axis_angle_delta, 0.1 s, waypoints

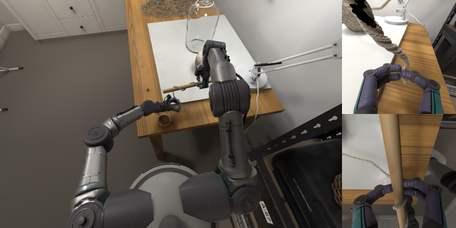R 431 -217 903, -1 11 -99, -99 -11 0, 11, tips 0 -12 84, 8 9 84, -8 9 85. L 413 -131 800, 18 -91 -37, -98 -20 0, 0, tips 0 7 84, 8 -2 86, -8 -2 85. Camera 44 -12 1412, 47 -9 -88, -19 -98 0

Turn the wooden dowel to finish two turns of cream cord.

right position: -0.1 0.0 0.0; rotation: -0.31 -0.03 -0.95 4.8; gripper: 0.0; thumb: 0.0 1.1 -0.7; index: 0.0 -0.9 -0.5; middle: 0.0 -0.9 -0.5
left position: -4.8 -1.2 1.3; rotation: 0.81 0.12 -0.57 12.5; gripper: 0.1; thumb: 0.0 -0.6 -0.3; index: 0.0 0.5 -0.3; middle: 0.0 0.5 -0.3
